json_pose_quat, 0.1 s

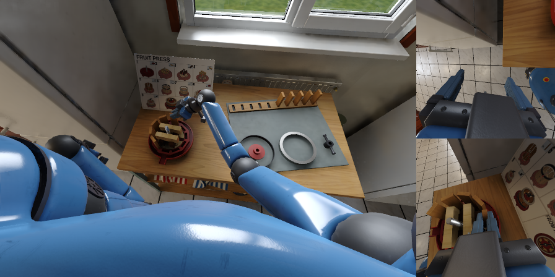R 551 235 142, 6 74 -67, 100 -8 0, 11. L 287 512 168, 23 33 -92, -21 -90 -38, 94. Base. Camera 95 8 785, 47 6 -88, 12 -99 0
{"right": {"position": [0.551, 0.235, 0.142], "rotation": [0.272, -0.672, -0.620, -0.299], "gripper": 0.011}, "left": {"position": [0.287, 0.512, 0.168], "rotation": [0.183, -0.970, 0.128, -0.094], "gripper": 0.094}, "base": [0.000, 0.000, 0.000]}

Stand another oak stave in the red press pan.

{"right": {"position": [0.552, 0.238, 0.134], "rotation": [0.259, -0.679, -0.626, -0.284], "gripper": 0.000}}
